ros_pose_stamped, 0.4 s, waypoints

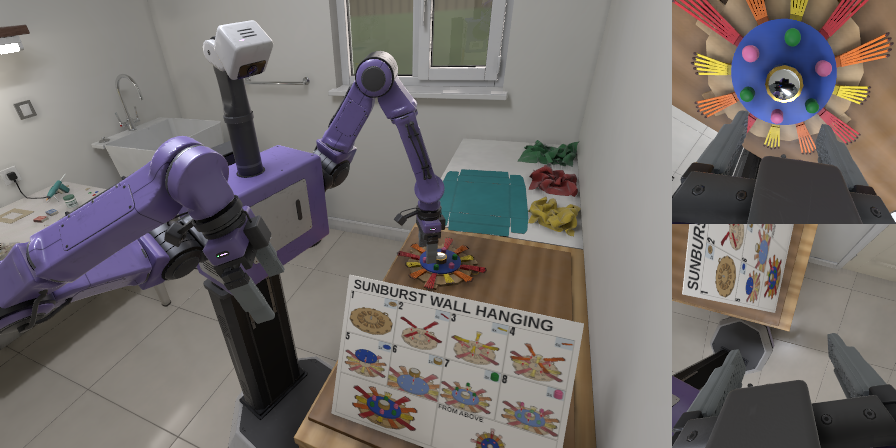R 395 -244 405, 24 20 -95, 64 -77 0, 94. L 325 370 81, 0 0 -100, 70 -71 0, 77. Base. Camera 801 -499 791, -60 61 -52, 75 65 -9
right_pose: {position: {x: 0.3951, y: -0.2443, z: 0.4052}, orientation: {x: -0.928, y: -0.337, z: -0.147, w: 0.053}}
right_gripper: {position: 0.0940}
left_pose: {position: {x: 0.3252, y: 0.3703, z: 0.0810}, orientation: {x: 0.925, y: 0.380, z: 0.000, w: 0.001}}
left_gripper: {position: 0.0774}
base: {forward: 0.0000, left: 0.0000, turn_left: 0.000}

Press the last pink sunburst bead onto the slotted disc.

right_pose: {position: {x: 0.3955, y: -0.2443, z: 0.4050}, orientation: {x: -0.928, y: -0.337, z: -0.147, w: 0.054}}
left_pose: {position: {x: 0.3793, y: 0.3479, z: 0.1623}, orientation: {x: 0.925, y: 0.380, z: -0.001, w: 0.001}}
left_gripper: {position: 0.0800}
